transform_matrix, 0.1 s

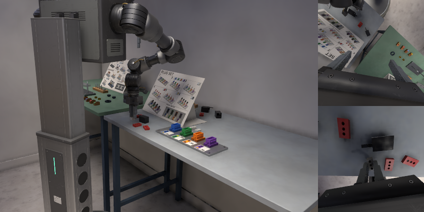R 321 -89 42, 0 1 -100, -16 -99 -1, 15. L 524 61 424, 0 0 -100, 0 100 0, 110. Base. Camera -931 -902 503, 86 44 -26, 46 -89 2
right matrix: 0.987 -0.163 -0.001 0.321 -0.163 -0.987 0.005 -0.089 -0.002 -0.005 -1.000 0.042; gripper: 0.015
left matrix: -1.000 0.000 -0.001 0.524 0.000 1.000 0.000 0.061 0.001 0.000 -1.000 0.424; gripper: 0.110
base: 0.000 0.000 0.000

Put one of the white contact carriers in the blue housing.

right matrix: 0.979 -0.205 -0.001 0.320 -0.205 -0.979 0.005 -0.139 -0.002 -0.005 -1.000 0.078; gripper: 0.000
left matrix: -1.000 0.000 0.000 0.524 0.000 1.000 0.000 0.061 0.000 0.000 -1.000 0.424
